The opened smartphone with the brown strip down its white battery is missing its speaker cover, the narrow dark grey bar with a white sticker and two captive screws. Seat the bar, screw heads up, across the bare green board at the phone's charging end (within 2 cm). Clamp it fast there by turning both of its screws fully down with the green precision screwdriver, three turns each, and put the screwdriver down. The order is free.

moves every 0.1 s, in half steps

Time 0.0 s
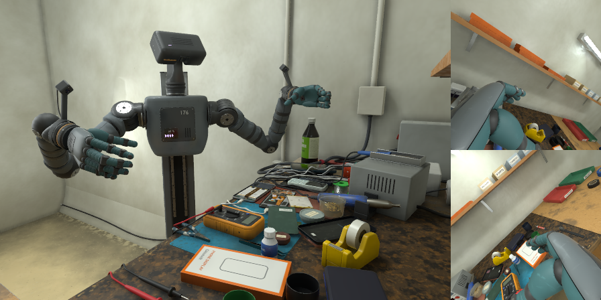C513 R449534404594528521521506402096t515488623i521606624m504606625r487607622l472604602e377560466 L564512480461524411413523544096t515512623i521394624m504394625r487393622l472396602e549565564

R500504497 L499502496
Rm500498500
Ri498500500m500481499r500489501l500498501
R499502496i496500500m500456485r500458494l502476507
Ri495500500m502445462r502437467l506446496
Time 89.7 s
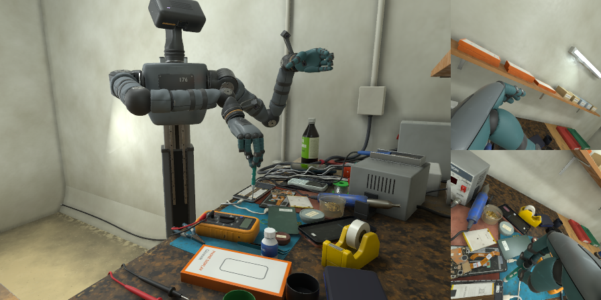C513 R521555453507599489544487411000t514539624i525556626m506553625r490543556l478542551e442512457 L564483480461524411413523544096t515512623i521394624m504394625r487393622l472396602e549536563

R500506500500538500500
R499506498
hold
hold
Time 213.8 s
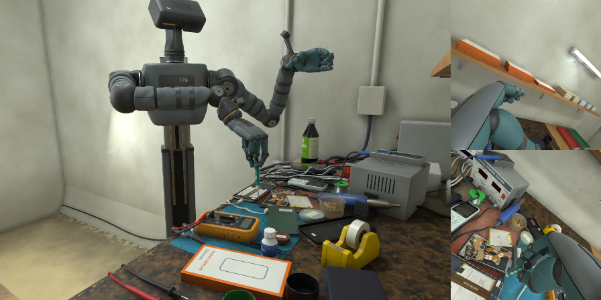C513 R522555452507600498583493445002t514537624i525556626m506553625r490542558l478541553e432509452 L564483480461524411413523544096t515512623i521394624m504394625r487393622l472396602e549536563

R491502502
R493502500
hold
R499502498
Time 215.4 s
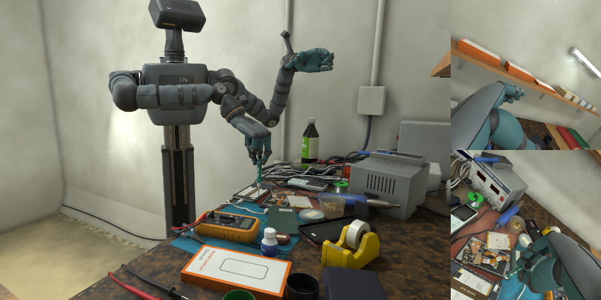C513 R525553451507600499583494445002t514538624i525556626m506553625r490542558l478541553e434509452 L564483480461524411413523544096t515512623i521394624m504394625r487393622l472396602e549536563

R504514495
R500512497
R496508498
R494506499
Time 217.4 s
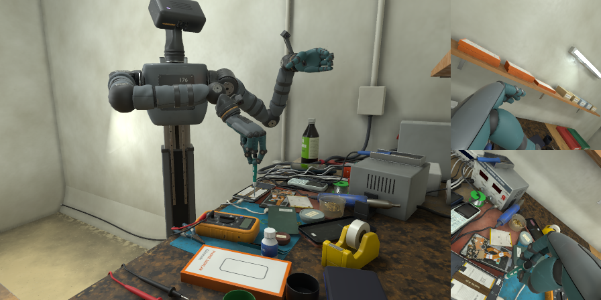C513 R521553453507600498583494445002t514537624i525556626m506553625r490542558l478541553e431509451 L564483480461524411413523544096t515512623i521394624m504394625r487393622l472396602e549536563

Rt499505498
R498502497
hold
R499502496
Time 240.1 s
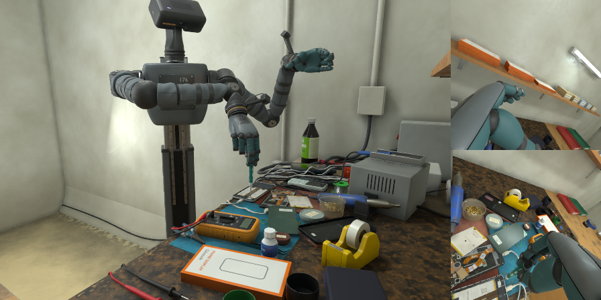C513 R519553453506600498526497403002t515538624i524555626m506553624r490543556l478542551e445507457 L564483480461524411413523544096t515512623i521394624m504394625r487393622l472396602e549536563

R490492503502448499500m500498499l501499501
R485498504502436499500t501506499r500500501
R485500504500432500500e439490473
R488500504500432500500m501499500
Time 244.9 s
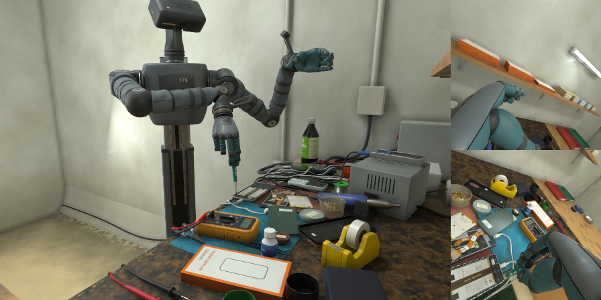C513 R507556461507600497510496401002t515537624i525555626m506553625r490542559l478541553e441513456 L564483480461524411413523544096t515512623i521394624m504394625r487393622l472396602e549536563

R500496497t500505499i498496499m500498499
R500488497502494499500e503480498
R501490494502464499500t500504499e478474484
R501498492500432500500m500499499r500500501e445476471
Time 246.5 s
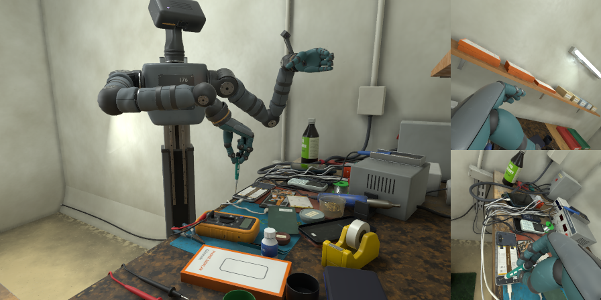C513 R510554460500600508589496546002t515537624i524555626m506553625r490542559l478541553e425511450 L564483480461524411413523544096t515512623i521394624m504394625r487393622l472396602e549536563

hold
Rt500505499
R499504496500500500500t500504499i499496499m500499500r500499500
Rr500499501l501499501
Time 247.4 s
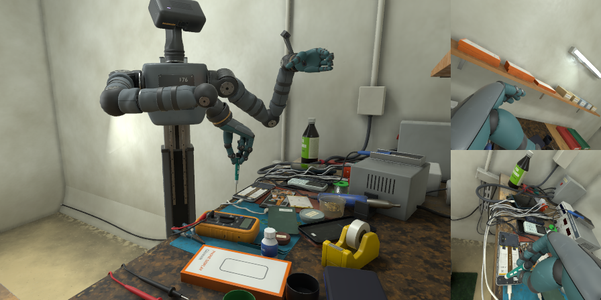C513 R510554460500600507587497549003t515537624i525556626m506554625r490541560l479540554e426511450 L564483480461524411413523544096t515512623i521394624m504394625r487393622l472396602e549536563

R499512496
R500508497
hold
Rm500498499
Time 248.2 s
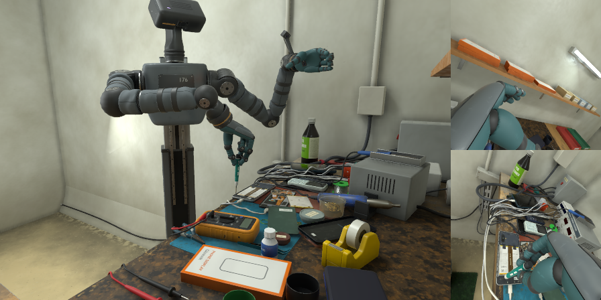C513 R510555460500600507587497549002t515537624i525555626m506553625r490542559l478541553e426512450 L564483480461524411413523544096t515512623i521394624m504394625r487393622l472396602e549536563

R499494496t500505499i498496499
R499494498t500504499i498497499
R500496497m500499500r500499501l501499501
hold
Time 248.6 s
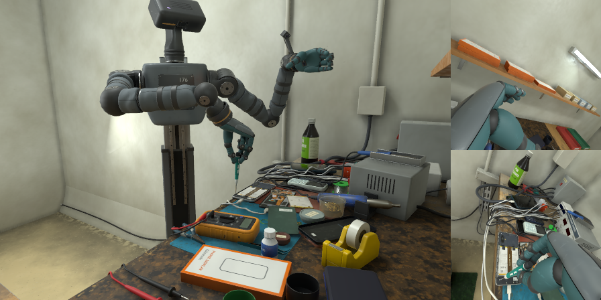C513 R510554460500600507587497549003t514537624i524556626m506553625r490542559l479540554e426511450 L564483480461524411413523544096t515512623i521394624m504394625r487393622l472396602e549536563

hold
hold
R499506498
R499510498
R500514497
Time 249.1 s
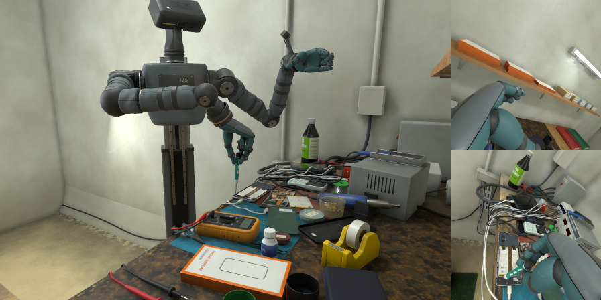C513 R510554460500600507587497549003t514537624i524556626m506553625r490541560l479540554e426511450 L564483480461524411413523544096t515512623i521394624m504394625r487393622l472396602e549536563

R499514496
hold
R499506496
Rt499505499m500498499
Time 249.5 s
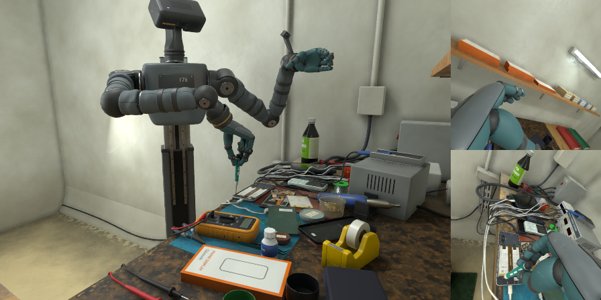C513 R510555460500600507587496549003t514537624i524556626m506553625r490541560l479540554e426512451 L564483480461524411413523544096t515512623i521394624m504394625r487393622l472396602e549536563

Ri499495499
R498506497500504500500t499506498i499495498r500501499l500501499
R498506494498526501500t500506498e474486492
R497506492498552501500
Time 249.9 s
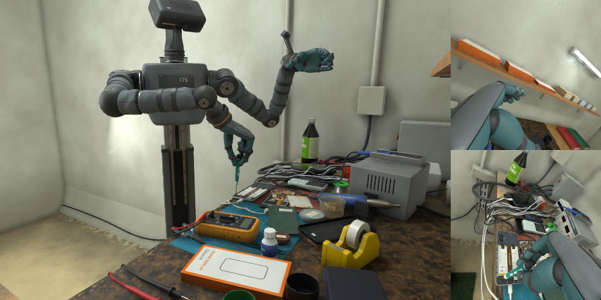C513 R510555460500600506591497541002t514537624i524555626m506553625r490542559l479541553e424511450 L564483480461524411413523544096t515512623i521394624m504394625r487393622l472396602e549536563

R495506494500564500500i499496499r500500499
R495506496502566499500
R495504496500566500500
R495504496501566502500
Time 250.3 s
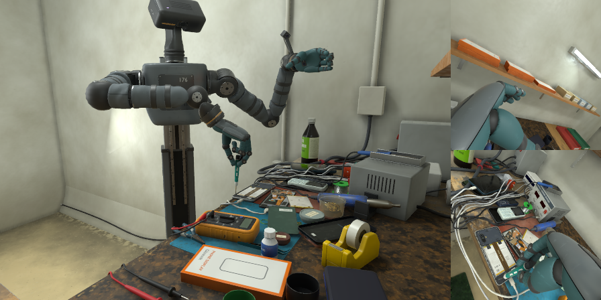C513 R509556459503600505600497494002t514537624i524555626m506553625r490542558l479541553e418506448 L564483480461524411413523544096t515512623i521394624m504394625r487393622l472396602e549536563

R496506498501566502500
R496504498500566500500
R495504496500566500500
R496504498500568500500e540500507
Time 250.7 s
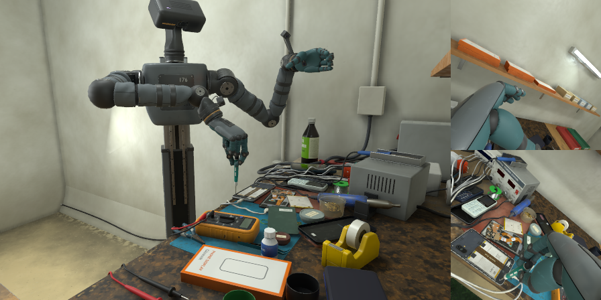C513 R508556459505600504585497448002t514537624i524555626m506553625r490542558l479541553e420506448 L564483480461524411413523544096t515512623i521394624m504394625r487393622l472396602e549536563

R496504498500568500500
R496504498498566501500
R497504500498566501500
R497504500500566500500
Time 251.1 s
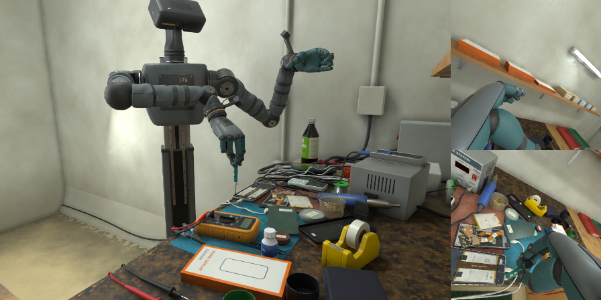C513 R508556459506600500549496413002t514537624i524555626m506553625r490542558l479541553e431507451 L564483480461524411413523544096t515512623i521394624m504394625r487393622l472396602e549536563

R496504501501566502500
R496504501501562502500e563504530
R498504501500538500500
R499504498
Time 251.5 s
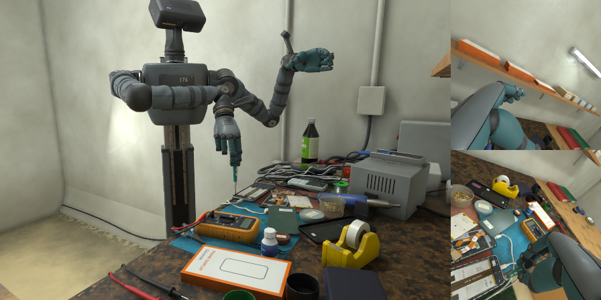C513 R508555460506600497510497401002t514537624i525555626m506553625r490542558l479541553e441509456 L564483480461524411413523544096t515512623i521394624m504394625r487393622l472396602e549536563

Rt501504499i499497499
Rr500500501l500500501
hold
R500496497
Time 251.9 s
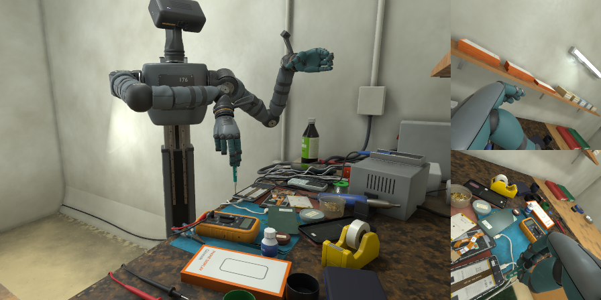C513 R507555460506600497509497401002t514537624i525555626m506553625r490542559l478541554e441509456 L564483480461524411413523544096t515512623i521394624m504394625r487393622l472396602e549536563

R500488497500494500500t501505499i499496499
R500490497500462500500t501504499
R499498496500430500500m500499499
R500502493500414500500
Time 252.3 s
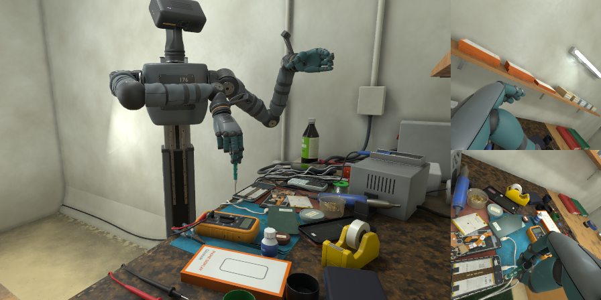C513 R508554460506600499536497407003t515537624i525555626m506553625r490542559l478541554e435507452 L564483480461524411413523544096t515512623i521394624m504394625r487393622l472396602e549536563

R502502493502412499500t501505498e429488476
R504502495502412499500t501506498i498496498m500498499
R503502498502414499500
R503502498500418500500r500500499l500500499e461486492
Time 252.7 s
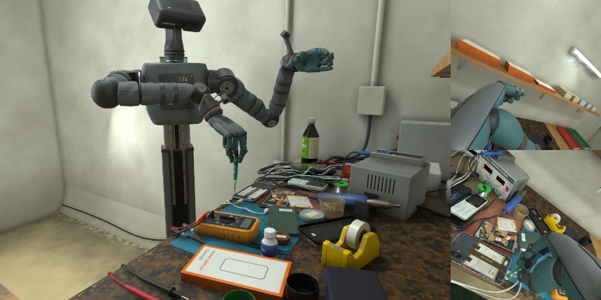C513 R508554459505600503586497449003t515537624i524555626m506553625r490542559l478541554e420506448 L564483480461524411413523544096t515512623i521394624m504394625r487393622l472396602e549536563

R505502496500420500500e481472495
R505502496502424499500t500506498
R505500496500428497500
R503502498499428498500
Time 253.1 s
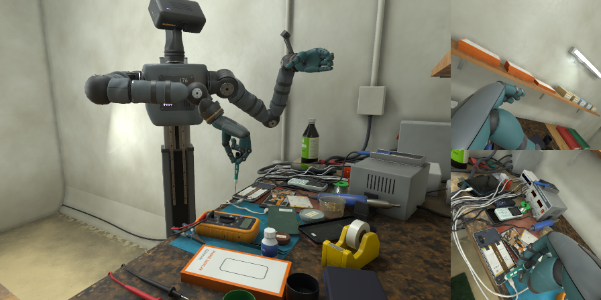C513 R509553459503600506600497503002t515537624i524556626m506553625r490542559l478541553e418504448 L564483480461524411413523544096t515512623i521394624m504394625r487393622l472396602e549536563

R502504499500426500500
R503504500500428500500
R503504500502452499500
R499504498502480499500
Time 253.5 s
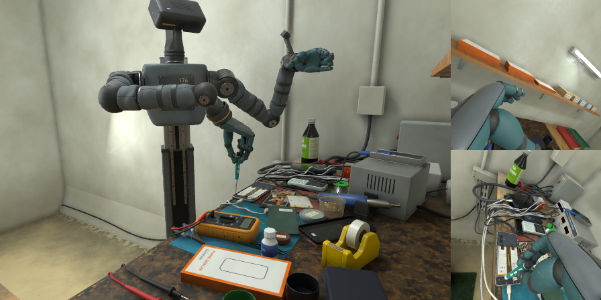C513 R510554460500600507588497548002t515537624i524556626m506553625r490542559l478541553e426509450 L564483480461524411413523544096t515512623i521394624m504394625r487393622l472396602e549536563

R498504497t500505499
Rt500504499i499496499m500499500
Rr500500501l501500501
R500504497
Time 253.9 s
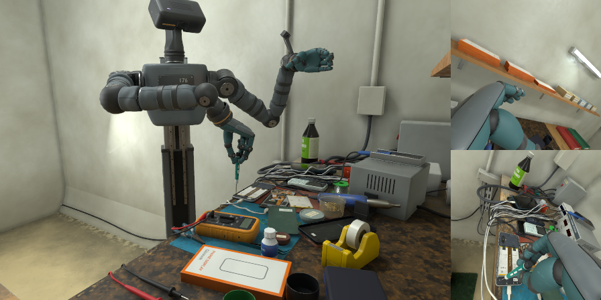C513 R510554460500600507587496550003t515537624i524556626m506553625r490542559l478541553e426510450 L564483480461524411413523544096t515512623i521394624m504394625r487393622l472396602e549536563

R502508499
R502512499
R500512497
R499508496
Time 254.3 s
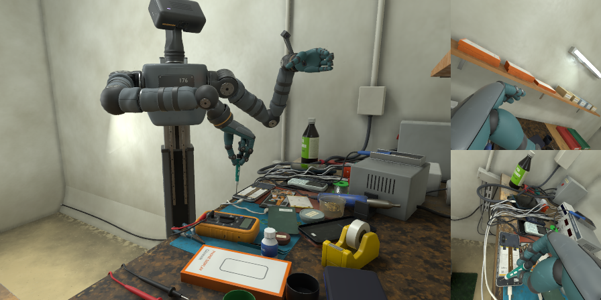C513 R510555460500600507587496550003t515537624i524556626m506553625r490542560l479541554e426510450 L564483480461524411413523544096t515512623i521394624m504394625r487393622l472396602e549536563

R499506496
hold
hold
R498504494498528501500
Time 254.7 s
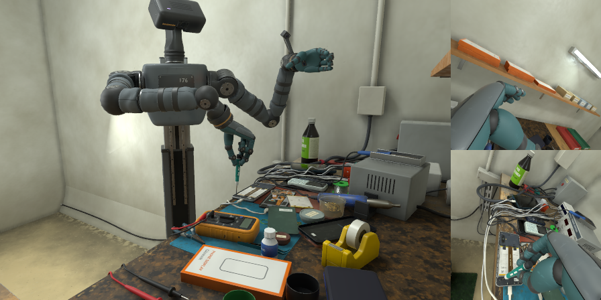C513 R510556460500600507588497547003t515537624i524556626m506553625r490542560l479541554e426511450 L564483480461524411413523544096t515512623i521394624m504394625r487393622l472396602e549536563

R498504494498556501500t499506498i499495498m500498499e460470488
R494504495500564500500r500500499l500500499
R495504496502564499500
R498504497500566500500t502506498
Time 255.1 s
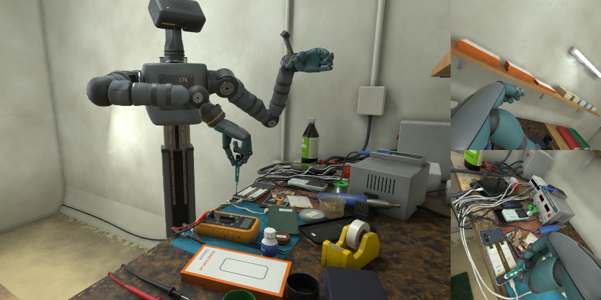C513 R509556460503600505600497501002t514537624i524555626m506553625r490542559l479541553e419504448 L564483480461524411413523544096t515512623i521394624m504394625r487393622l472396602e549536563

R498506497501566502500
R496504495501566502500
R498504494500568500500
R498504494500568500500
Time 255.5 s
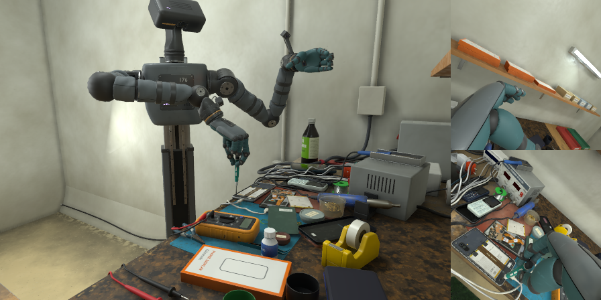C513 R509556459505600503588497453002t514537624i524555626m506553625r490542559l479541553e420501448 L564483480461524411413523544096t515512623i521394624m504394625r487393622l472396602e549536563

R496504495500568500500
R496504498500568500500
R496504498500566500500
R496504498501566502500e557522519
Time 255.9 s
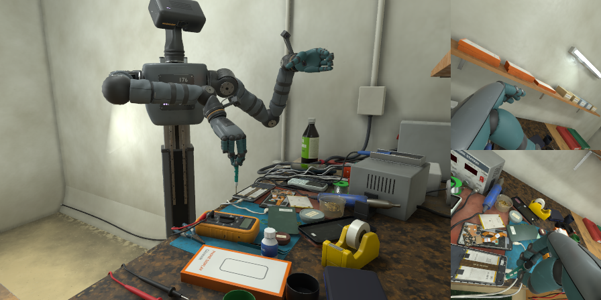C513 R508556459506600500555497417002t514537624i524555626m506553625r490542559l479541553e428504450 L564483480461524411413523544096t515512623i521394624m504394625r487393622l472396602e549536563

R496504498501566502500
R497504500500566500500
R497504500500562500500e559506528
R497504500501538502500
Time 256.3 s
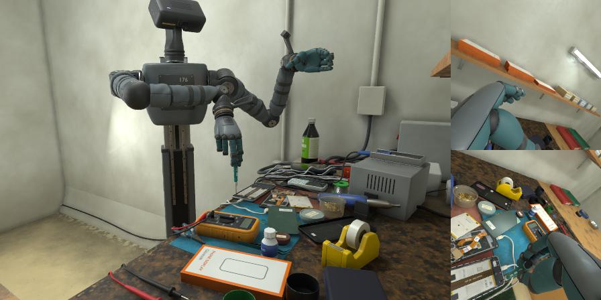C513 R508556459506600498512497401002t514537624i524555626m506553625r490542559l479541553e440507455 L564483480461524411413523544096t515512623i521394624m504394625r487393622l472396602e549536563

R499504498501514502500
Rt501504499i499497499
Rl500500501
R499502498i499496499r500500501
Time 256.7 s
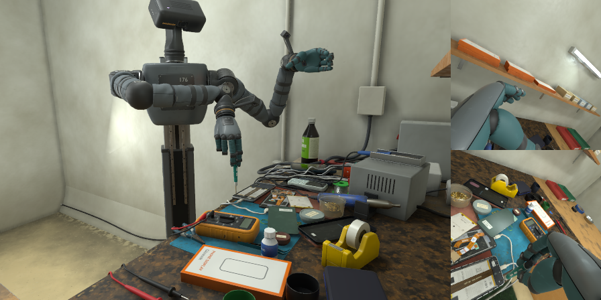C513 R508556459505600498510497400002t515537624i525555626m506553625r490542559l478541553e442507456 L564483480461524411413523544096t515512623i521394624m504394625r487393622l472396602e549536563

R500494497t501506498
R500488497500494500500t501505499r499500500
R500492497499464498500
R502498496499432498500e447480473
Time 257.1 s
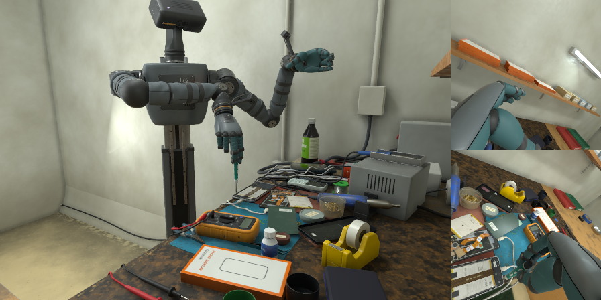C513 R508554460506600498528497404002t515537624i525555626m506553625r490542559l478541554e439506454 L564483480461524411413523544096t515512623i521394624m504394625r487393622l472396602e549536563

R501502494500416500500
R502502496500412500500
R503502498500412500500t501506498i498495498l501500499
R504502499502414499500t501507498r500500499e445486487
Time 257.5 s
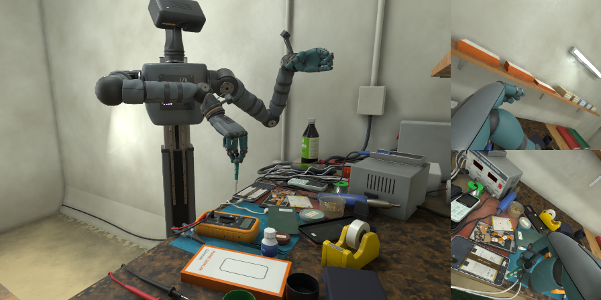C513 R509554459505600502581497441002t515537624i524555626m506553625r490542559l478541554e424504449 L564483480461524411413523544096t515512623i521394624m504394625r487393622l472396602e549536563

R504502499502416499500t501508498i498494498m500497499
R503502498500420500500r500501498l500500499e476482495
R503502498500426500500
R503500498500430500500l500501499
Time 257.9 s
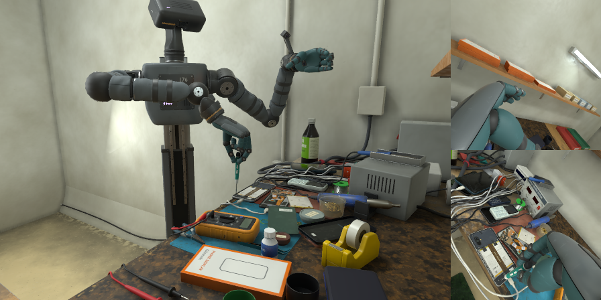C513 R510553460503600505600498495002t515537624i524555626m506553625r490542557l478541552e418501448 L564483480461524411413523544096t515512623i521394624m504394625r487393622l472396602e549536563

R502502499502430499500
R500504500500428500500
R500506500499426498500
R501504502500448497500
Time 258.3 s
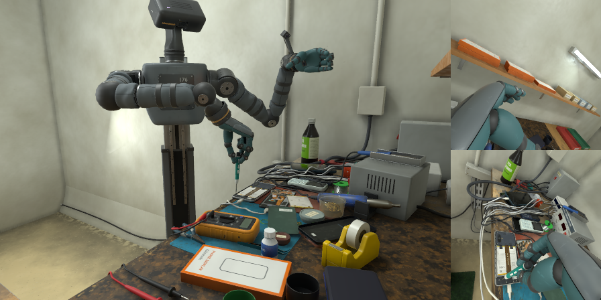C513 R510554460500600506589497545002t515537624i524555626m506553625r490543557l478542552e424507449 L564483480461524411413523544096t515512623i521394624m504394625r487393622l472396602e549536563

hold
R499502498500496500500t500506498i499495498m500498499
Rt500505498r500500501
Rl501499501
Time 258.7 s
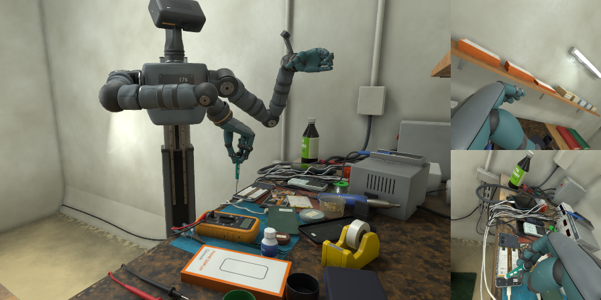C513 R510554461500600506587497549002t515537624i525555626m506553625r490543557l478542552e426508450 L564483480461524411413523544096t515512623i521394624m504394625r487393622l472396602e549536563

R500506493r500499501
R498510491i499496499r500499501
R500512493
R499512496
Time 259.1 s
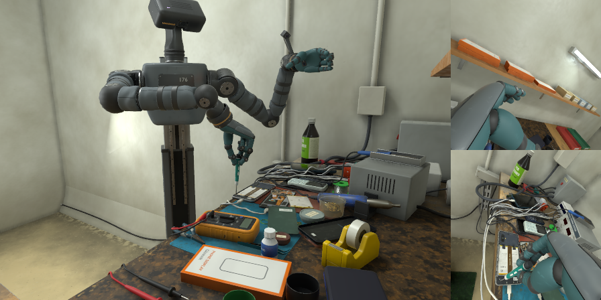C513 R510555460500600506587497549002t515537624i525555626m506553625r490542559l479541553e426509450 L564483480461524411413523544096t515512623i521394624m504394625r487393622l472396602e549536563

R500510497
hold
Rt500506498l500500501
Rt500507498i498495498
Rt500508498r500501499l500500499
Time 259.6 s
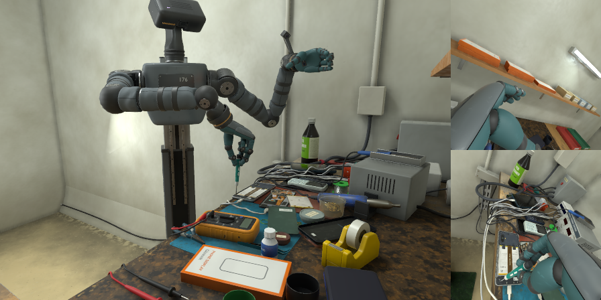C513 R510556460501600506587496549002t514537624i525555626m506553625r490542559l478541554e426510450 L564483480461524411413523544096t515512623i521394624m504394625r487393622l472396602e549536563

R498502497m500497499
R498496497t501508498
R499494496t501506498m500498499r500500499
R500492497t501505498i499496498
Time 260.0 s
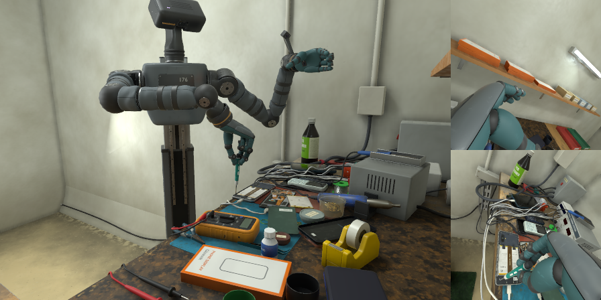C513 R510555460500600506587497549002t514537624i524555626m506553625r490542558l478541552e426509450 L564483480461524411413523544096t515512623i521394624m504394625r487393622l472396602e549536563

Rr500500501l501500501
Ri499496499
Rt500506499
hold
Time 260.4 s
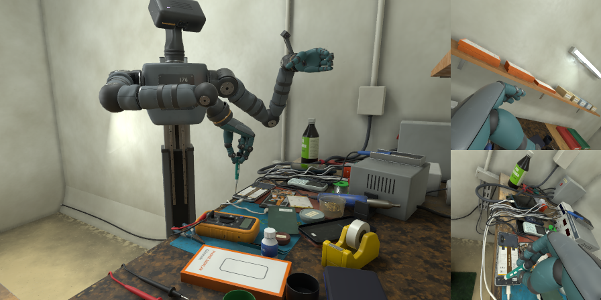C513 R510554460500600506587497549002t515537624i525555626m506553625r490542559l479541553e426509450 L564483480461524411413523544096t515512623i521394624m504394625r487393622l472396602e549536563

hold
R500504497
R503508500
R503512500
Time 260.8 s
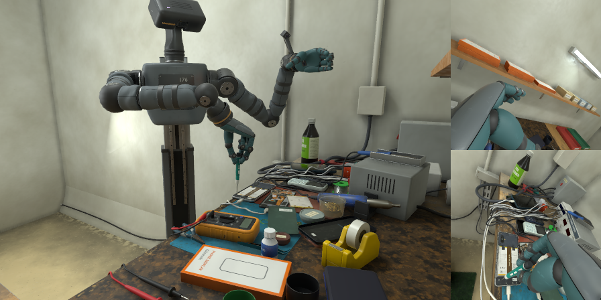C513 R510554460500600506587497549002t515537625i525555626m506553625r490542559l479541553e426509450 L564483480461524411413523544096t515512623i521394624m504394625r487393622l472396602e549536563

R502512499
R500510497
R499508496
Rt500507498i498495498
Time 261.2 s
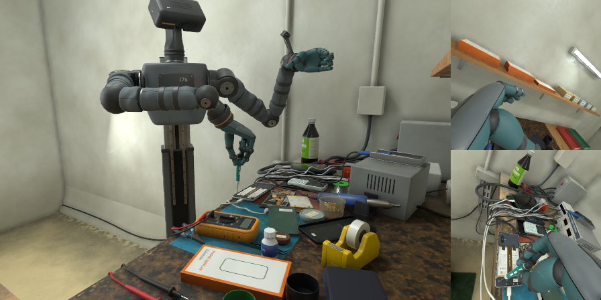C513 R511555461501600506587496549002t515537624i525555626m506553625r490542559l479541553e426510450 L564483480461524411413523544096t515512623i521394624m504394625r487393622l472396602e549536563

Ri498494498
Rt501508497m500497499r500500499l500500499
R498502497l500501499
R498498497
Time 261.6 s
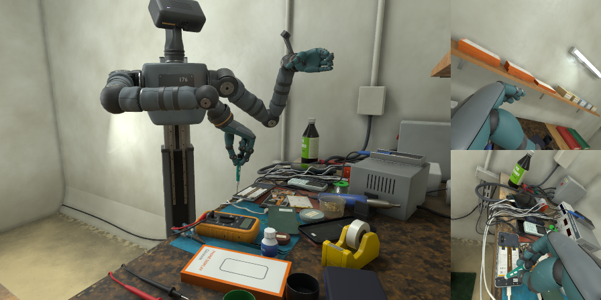C513 R511555461501600506587497549002t515537624i524555626m506553625r490542558l478541553e426510450 L564483480461524411413523544096t515512623i521394624m504394625r487393622l472396602e549536563

R499496496t500506498i499495498m500498499r500500499
R500492497t500505498
Rr500500501l500499501e498484497
Ri498496499
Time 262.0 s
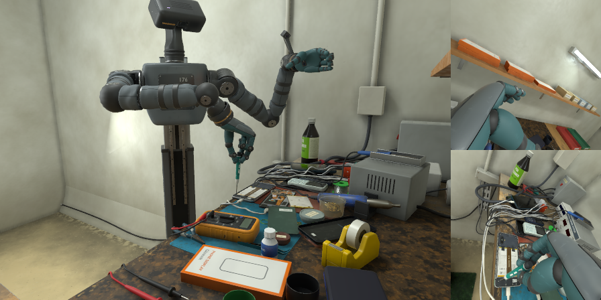C513 R511554461500600506587497549002t514537624i525555626m506553625r490542558l478541552e426508450 L564483480461524411413523544096t515512623i521394624m504394625r487393622l472396602e549536563

Rm500499500
R499502496
hold
R500504497
